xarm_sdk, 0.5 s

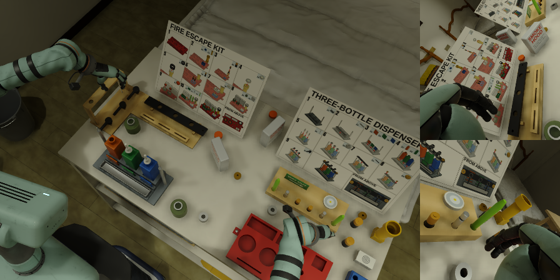R 571 -557 82, 1 0 -100, 64 -77 1, 53, tips 12 7 104, 20 73 106, 5 72 105. L 604 239 235, 0 1 -100, -76 65 1, 40, tips 12 -13 105, 20 -65 105, 6 -65 106. Base. Camera 204 -406 1192, 38 25 -89, 54 -84 0
right.set_servo_cartesian([571.4, -556.6, 82.3, 179.7, -0.3, 39.7])
right.set_gripper_position(560)
right.move_thumb(12.4, 6.6, 104.3)
right.move_index(19.7, 72.8, 105.6)
right.move_middle(5.5, 71.9, 105.0)
left.set_servo_cartesian([604.5, 238.9, 234.6, 179.6, 0.4, -130.3])
left.set_gripper_position(417)
left.move_thumb(12.5, -13.1, 104.9)
left.move_index(20.5, -65.3, 105.5)
left.move_middle(5.8, -65.2, 105.6)
base.move(0.0, 0.0, 0.0)

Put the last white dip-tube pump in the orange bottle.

right.set_servo_cartesian([575.1, -567.7, 55.9, 180.0, 0.2, 30.3])
right.set_gripper_position(561)
right.move_thumb(12.6, 6.4, 104.3)
right.move_index(19.7, 72.6, 105.6)
right.move_middle(5.5, 72.0, 105.0)
left.set_servo_cartesian([685.7, 330.2, 202.2, 179.9, 0.3, -108.4])
left.set_gripper_position(412)
left.move_thumb(12.5, -14.1, 104.9)
left.move_index(20.4, -65.4, 105.5)
left.move_middle(5.8, -65.8, 105.6)
base.move(0.0, 0.1, 0.0)
